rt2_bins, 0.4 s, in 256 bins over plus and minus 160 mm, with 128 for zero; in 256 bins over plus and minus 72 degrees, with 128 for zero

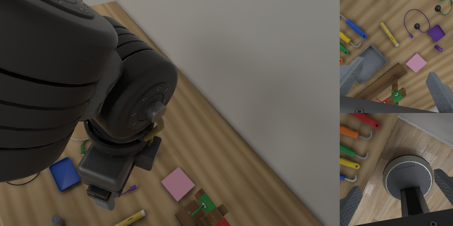R 457 25 1055, 0 0 -100, 0 -100 0, 110. L 427 465 1143, 0 0 -100, 7 100 0, 96. Camera 479 350 1487, -3 58 -82, 96 25 15

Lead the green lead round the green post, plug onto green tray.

0 128 128 128 128 128 128 0 83 155 74 128 128 88 180
